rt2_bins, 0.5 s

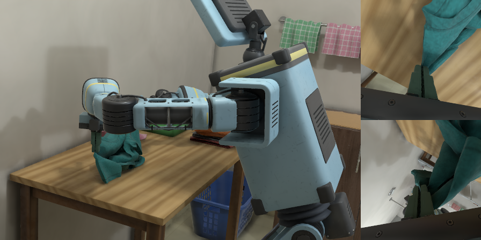R 596 -62 960, 26 93 -25, -73 2 -69, 2. L 577 175 911, 0 0 -100, -94 -34 0, 2. Base. Camera -290 1522 1461, 37 -89 -26, -91 -40 8

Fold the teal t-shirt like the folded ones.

0 139 118 95 106 109 158 252 145 125 106 128 128 113 252 128 128 128
